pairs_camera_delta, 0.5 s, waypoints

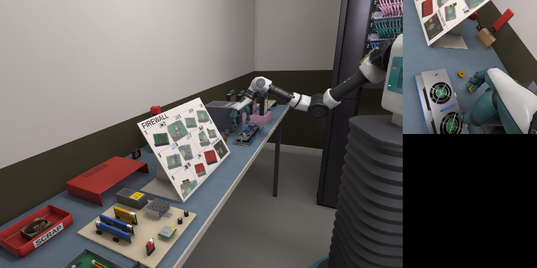R 215 -62 1281, 6 94 34, -97 13 -18, 52, tips 15 13 125, 24 80 126, 6 79 125, -10 40 66, -21 39 59. Base. Camera 479, -6 -94 -34

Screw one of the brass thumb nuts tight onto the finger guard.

position x=-73 y=+37 z=+29 rotation rx=+1.7 ry=+23.8 rz=+8.5 grip=-18 thumb thumb_x=+0 thumb_y=+13 thumb_z=-1 index index_x=-1 index_y=-11 index_z=-1 middle middle_x=+0 middle_y=-9 middle_z=-1 ring ring_x=+0 ring_y=+0 ring_z=+0 little little_x=+0 little_y=+0 little_z=-1 | base forward=+0 left=+0 turn_left=+0.0
